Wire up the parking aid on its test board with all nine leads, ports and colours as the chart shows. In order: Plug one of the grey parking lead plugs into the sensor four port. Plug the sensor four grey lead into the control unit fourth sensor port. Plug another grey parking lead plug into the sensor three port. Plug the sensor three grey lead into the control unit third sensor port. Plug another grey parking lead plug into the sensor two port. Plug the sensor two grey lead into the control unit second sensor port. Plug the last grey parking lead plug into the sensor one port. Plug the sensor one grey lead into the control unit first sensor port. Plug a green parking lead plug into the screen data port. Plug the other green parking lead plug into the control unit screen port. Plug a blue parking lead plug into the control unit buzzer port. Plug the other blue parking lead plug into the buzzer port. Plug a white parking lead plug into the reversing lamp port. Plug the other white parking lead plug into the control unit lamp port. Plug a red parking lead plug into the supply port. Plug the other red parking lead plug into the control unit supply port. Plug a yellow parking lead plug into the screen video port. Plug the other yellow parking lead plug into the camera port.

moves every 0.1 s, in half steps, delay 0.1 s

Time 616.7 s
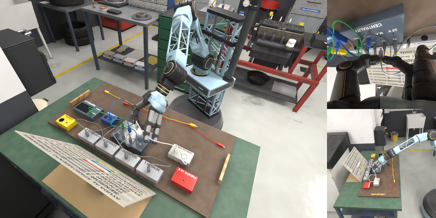C543 R481647378445569452563496422005t500484658i530603674m500512660r470601674e536565521

R498524502
Rt500513492i500504497m500480488
R500502502500498500500t500510495i500503498m500485492r500504498
R500500500t500508496m500488494r500505497
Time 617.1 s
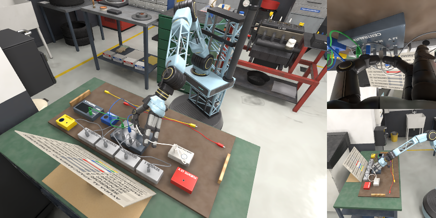C543 R481650378446569452562495422005t500484658i530602674m500512660r470602674e536565520

R500500500i500505497
Ri500506496r500503498
hold
hold
R504506503497500504500
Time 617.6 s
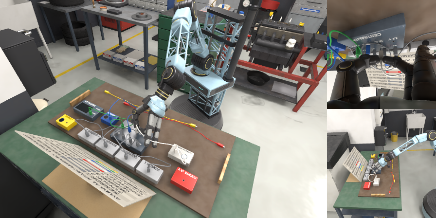C543 R481650378446569451563494422005t500484658i530603673m500512660r470607671e536565520

R505514505495500507500
R505516505495500505500t500509495m500487493r500499500
R504512503t500508496m500488494
R496506501r500498501
